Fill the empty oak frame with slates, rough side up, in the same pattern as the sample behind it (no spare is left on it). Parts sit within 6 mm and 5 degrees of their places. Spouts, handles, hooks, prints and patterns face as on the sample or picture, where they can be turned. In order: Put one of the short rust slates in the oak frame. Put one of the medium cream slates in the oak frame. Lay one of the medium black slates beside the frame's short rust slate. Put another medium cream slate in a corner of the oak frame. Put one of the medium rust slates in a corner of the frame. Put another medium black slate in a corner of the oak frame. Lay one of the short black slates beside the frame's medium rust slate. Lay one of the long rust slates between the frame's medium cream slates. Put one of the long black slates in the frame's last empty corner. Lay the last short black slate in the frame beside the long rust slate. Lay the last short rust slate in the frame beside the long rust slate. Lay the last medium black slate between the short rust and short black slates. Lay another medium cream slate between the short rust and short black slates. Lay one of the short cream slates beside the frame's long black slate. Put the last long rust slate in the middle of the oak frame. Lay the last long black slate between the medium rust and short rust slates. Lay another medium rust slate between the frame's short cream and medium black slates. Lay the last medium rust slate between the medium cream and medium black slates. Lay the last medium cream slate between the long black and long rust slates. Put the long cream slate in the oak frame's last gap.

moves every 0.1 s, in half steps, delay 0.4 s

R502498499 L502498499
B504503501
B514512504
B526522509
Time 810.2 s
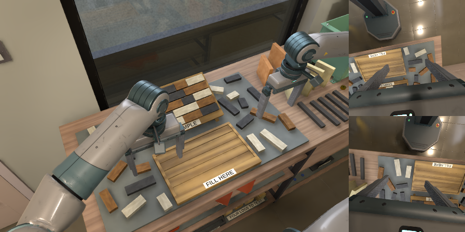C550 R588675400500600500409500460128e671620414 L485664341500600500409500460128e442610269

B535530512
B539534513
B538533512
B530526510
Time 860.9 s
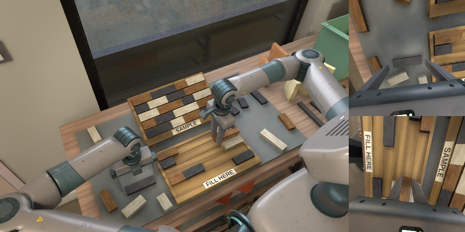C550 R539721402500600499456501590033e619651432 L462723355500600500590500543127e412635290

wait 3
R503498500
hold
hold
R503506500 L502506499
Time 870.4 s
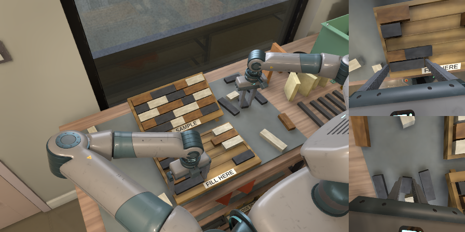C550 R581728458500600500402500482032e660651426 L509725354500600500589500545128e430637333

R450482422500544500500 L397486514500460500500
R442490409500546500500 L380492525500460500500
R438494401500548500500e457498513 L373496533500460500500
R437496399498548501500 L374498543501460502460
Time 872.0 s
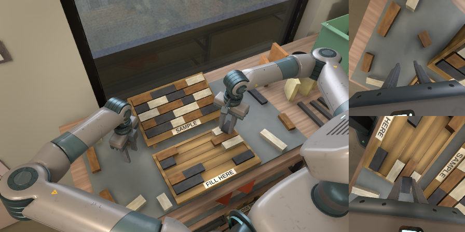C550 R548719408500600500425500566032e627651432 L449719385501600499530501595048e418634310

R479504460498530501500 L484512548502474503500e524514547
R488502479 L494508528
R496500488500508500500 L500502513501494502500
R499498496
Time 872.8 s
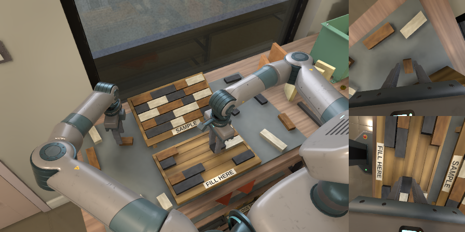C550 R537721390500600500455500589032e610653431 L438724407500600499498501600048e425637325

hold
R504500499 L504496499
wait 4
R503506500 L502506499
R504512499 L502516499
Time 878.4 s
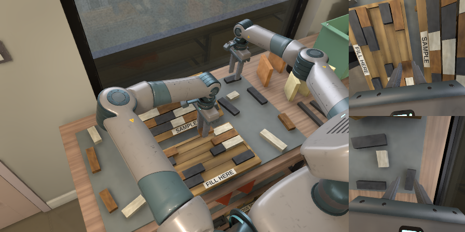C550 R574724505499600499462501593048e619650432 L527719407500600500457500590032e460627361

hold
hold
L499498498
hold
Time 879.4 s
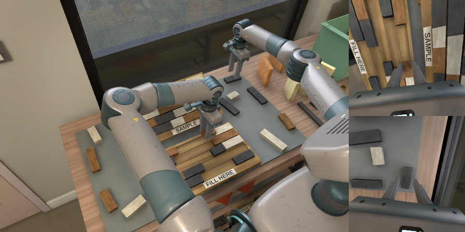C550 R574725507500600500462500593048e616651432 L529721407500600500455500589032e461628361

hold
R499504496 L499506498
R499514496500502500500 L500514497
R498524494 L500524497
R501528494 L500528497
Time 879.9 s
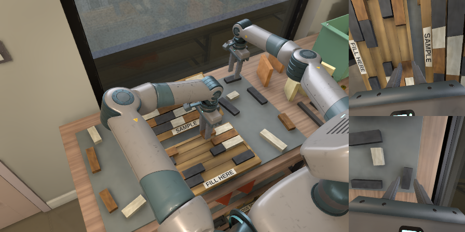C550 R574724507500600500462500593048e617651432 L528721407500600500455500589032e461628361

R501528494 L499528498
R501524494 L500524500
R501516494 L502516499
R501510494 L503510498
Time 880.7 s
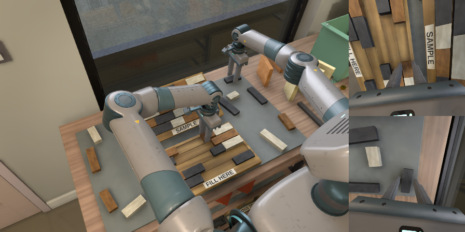C550 R574731507500600500463500593048e615655432 L529727408500600501455499589032e462632362

hold
hold
hold
R502498499
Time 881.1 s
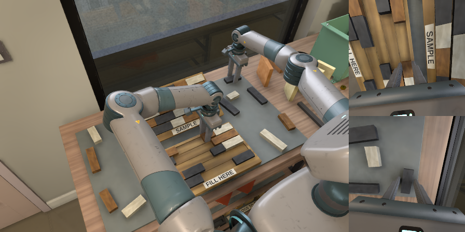C550 R574732506500600500463500593048e615655432 L529727408500600501455499589032e462632362

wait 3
L499502496
L499496496
hold
L499498496
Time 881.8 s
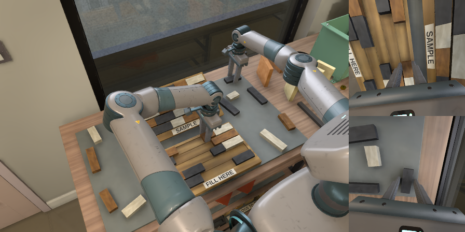C550 R574732507500600500463500593048e614655431 L529727408500600501455499589032e462632362

L499502496
L499506496
L500508497
L500510497
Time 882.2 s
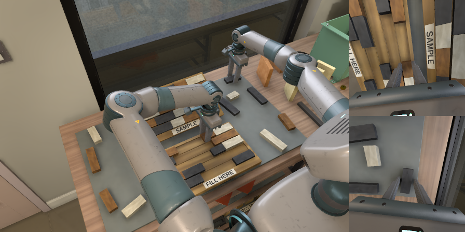C550 R574732507500600500463500593048e615655432 L529727408500600500455500589032e462632362

hold
hold
R499498496
hold
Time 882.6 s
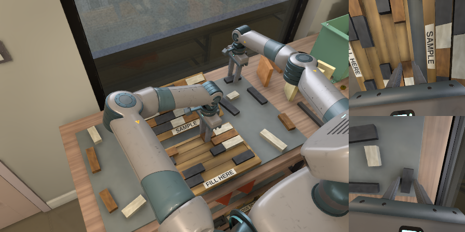C550 R574732507500600500463500593048e615655432 L529727408500600501455499589032e462632362

hold
L499502496
L499496496
hold
L499498496
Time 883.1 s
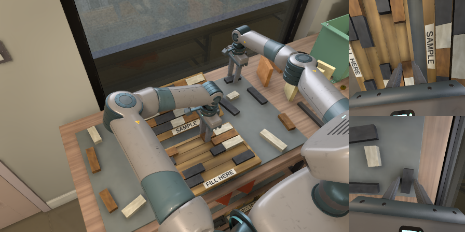C550 R574732507500600500463500593048e614655431 L529727408500600501455499589032e462632363

L499500496
L500506497
L500508497
L502506499
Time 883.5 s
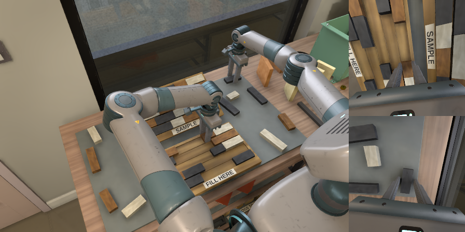C550 R574732507500600500463500593048e615655432 L529727408500600500455500589032e461633362

hold
hold
hold
hold
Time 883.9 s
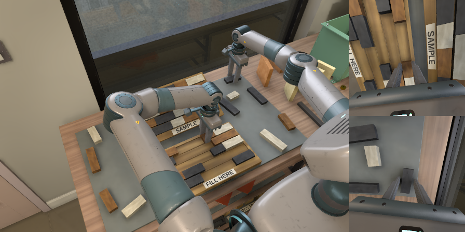C550 R574732507500600500463500593048e615655432 L529728407500600500455500589032e462634363

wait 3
R501496494500500500460 L500498497500500500513
R501496494500500500460
R499496496500500500460
R499496496500500500490
R499486496500500500490 L500490497
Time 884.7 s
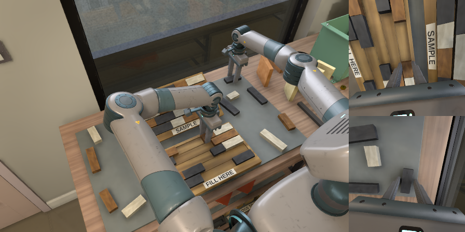C550 R574732507500600500463500593033e615655432 L529728407500600500455500589045e462634363

R501466494500500500490 L500472497
R498442491 L496454498e499470496
R497424487 L490438497
R491420472500498500500 L474434500500498500500
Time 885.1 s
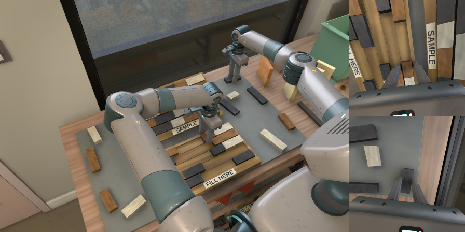C550 R574731507500600500463500593032e614655432 L529727407500600500455500589045e462633363

R482426451 L453436501
R471434427 L426442502500498500500
R461444404500498500500 L398448503500498500500
R454450389 L381454504500496500500e433480443
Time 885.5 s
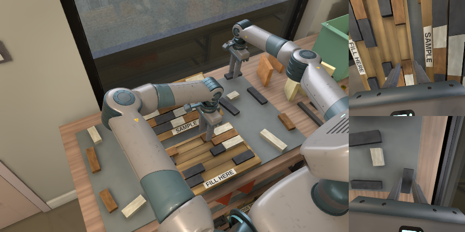C550 R574722506500600500463500593032e618649432 L528719408500600500455500589045e461627361

R451456381 L372458505
R448462378497498500500 L371464507500496500540
R448468378497496500500 L368470506500498500540
R448474378 L368476506500498500539
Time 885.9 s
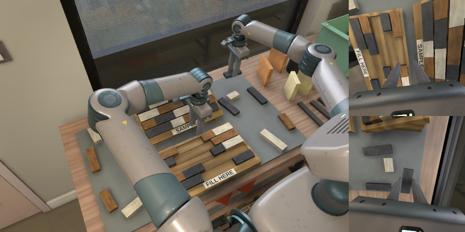C550 R568712493500600501462499592032e630645432 L513711409500600500454500589045e451623353

R448478378 L368478506500496500500e454500450
R450482377498498501500 L370484505
R450488377 L371488507
R451494378498498501500 L371494507501498502500
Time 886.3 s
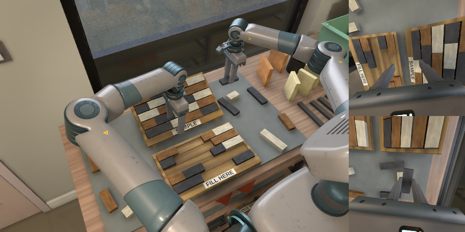C550 R560707473500600501460499592032e635643432 L492705410501600500452500588102e441622343

R448500378497498500500 L371498507500496503500
R448504378497496500500e460500504 L370504505e478516474
R448508378 L371508507501496502500e481516479
R449512380 L371514507e484520482
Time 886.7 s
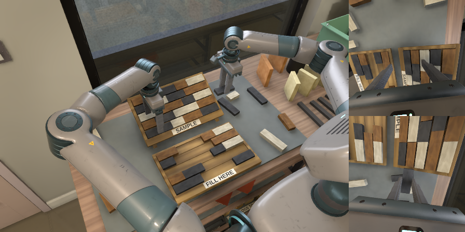C550 R551705453500600501460499591032e634642432 L470703412501600500451501587103e434623335

R451518381 L371520507501496502500e488530491
R451526381498498501500 L371530507e493534498
R451532381 L371540507
R451538381498496501500 L371548507501498502500
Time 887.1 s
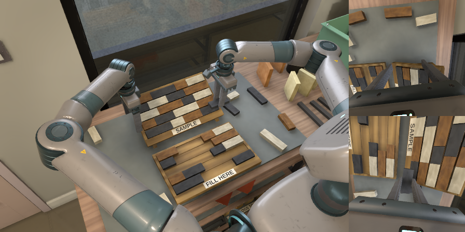C550 R543706434500600500458500591032e628642433 L449705413501600500449501586103e430626331

R451542381 L372556508501496502500
R455546390 L381558507
R463544404500498500500 L400556505
R473536430500498500500 L427548504501498504500
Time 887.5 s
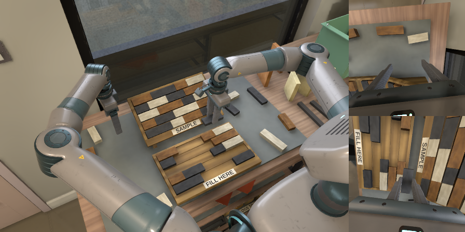C550 R534711414500600500457500590032e617645432 L427711415501600499448501585103e428632330

R483526452 L454534503
R492516473 L477520503
L491508502501498502500
hold
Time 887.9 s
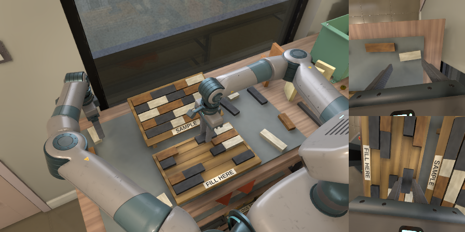C550 R527719398500600500456500590032e606650431 L409720416501600499447501585103e430640334

hold
hold
hold
hold
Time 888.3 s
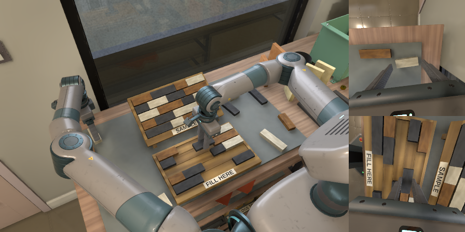C550 R526721395500600500456500590032e603652430 L406723416500600500446500584103e431643335

hold
R503498500 L506496498
R504498502
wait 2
L503496498
hold
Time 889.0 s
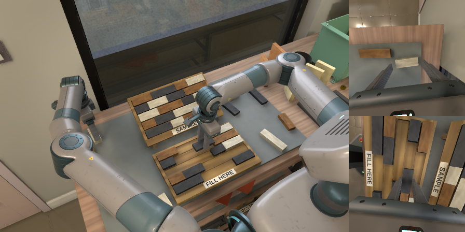C550 R526721395500600500456500590032e603652430 L406723416500600500446500584103e431643335

hold
R503506498 L503504498
R503514498 L503514498e508508514
R503524498 L503526498
R504528499 L503532500
R503528500 L503532500
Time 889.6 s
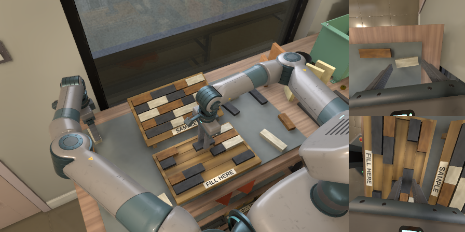C550 R526721395500600500456500590032e603652430 L406724416500600500446500584103e431642335

R503524500 L502528499
R504516499 L503518498
R504510499 L502512496
hold
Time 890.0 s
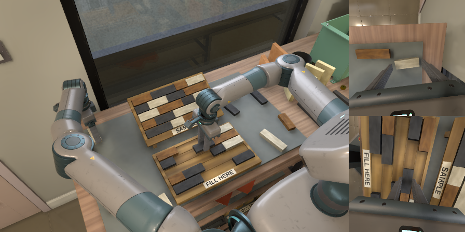C550 R526726395500600500456500590032e604655430 L406729416500600500446500584103e432645336

hold
R503500500
hold
hold
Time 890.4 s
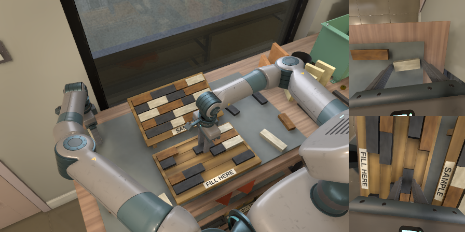C550 R527728395500600500456500590032e604657430 L406732416500600500446500584103e432646336

R503500500500500500513 L504496499500500500460
L504496499500500500460
L504496499500500500460
L502496499500500500490
L502496499500500500490
L503496498500500500490
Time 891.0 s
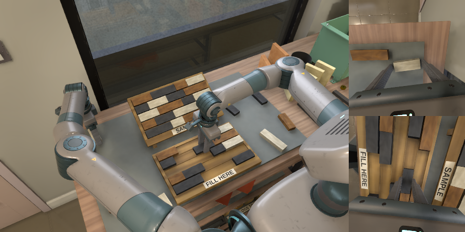C550 R527728396500600500456500590032e604657430 L406732416500600500446500584088e432647336

hold
hold
R503488498 L503486498
R503472498 L503466498
